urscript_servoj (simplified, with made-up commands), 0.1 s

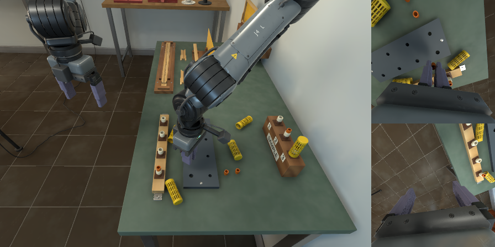R joints 11 -6 -41 99 8 -112 34, 391 37 221, 0 0 -100, 0 100 0, 94. L joints 35 54 -63 90 -67 -29 6, 398 351 85, 1 1 -100, 96 -26 1, 12. Torso joints 655. Base. Camera 732 436 576, -67 -20 -71, -31 95 3
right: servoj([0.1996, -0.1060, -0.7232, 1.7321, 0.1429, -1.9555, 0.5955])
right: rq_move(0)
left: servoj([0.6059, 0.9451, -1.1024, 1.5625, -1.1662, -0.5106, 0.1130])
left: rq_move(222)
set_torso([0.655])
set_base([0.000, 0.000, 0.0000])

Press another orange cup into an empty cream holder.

left: servoj([0.6228, 0.8742, -1.1448, 1.6362, -1.2141, -0.5792, 0.0714])
left: rq_move(254)
